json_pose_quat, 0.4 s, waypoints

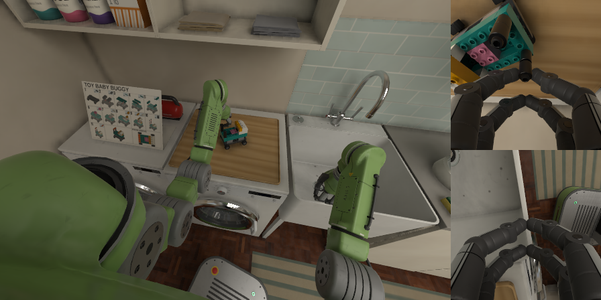R 509 -181 68, 0 0 -100, -99 -13 0, 0, tips 18 -5 146, 18 8 146, -18 7 146, -18 -6 146. L 671 333 131, 42 10 -90, -25 97 -1, 10, tips 19 12 146, 18 -14 146, -18 -5 145, -18 5 145. Base. Camera 92 44 681, 58 27 -77, 43 -90 1
{"right": {"position": [0.509, -0.181, 0.068], "rotation": [0.001, -0.753, 0.658, 0.000], "gripper": 0.000, "thumb": [0.018, -0.005, 0.146], "index": [0.018, 0.008, 0.146], "middle": [-0.018, 0.007, 0.146], "ring": [-0.018, -0.006, 0.146]}, "left": {"position": [0.671, 0.333, 0.131], "rotation": [0.218, -0.126, 0.968, 0.022], "gripper": 0.010, "thumb": [0.019, 0.012, 0.146], "index": [0.018, -0.014, 0.146], "middle": [-0.018, -0.005, 0.145], "ring": [-0.018, 0.005, 0.145]}, "base": [0.000, 0.000, 0.000]}

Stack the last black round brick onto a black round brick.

{"right": {"rotation": [0.000, -0.753, 0.658, 0.000], "thumb": [0.018, -0.003, 0.145], "index": [0.018, 0.004, 0.144], "middle": [-0.018, 0.003, 0.144], "ring": [-0.018, -0.003, 0.144]}, "left": {"position": [0.670, 0.333, 0.128], "gripper": 0.000, "thumb": [0.019, -0.012, 0.132], "index": [0.018, 0.020, 0.126], "middle": [-0.018, 0.027, 0.123], "ring": [-0.018, -0.026, 0.123]}}
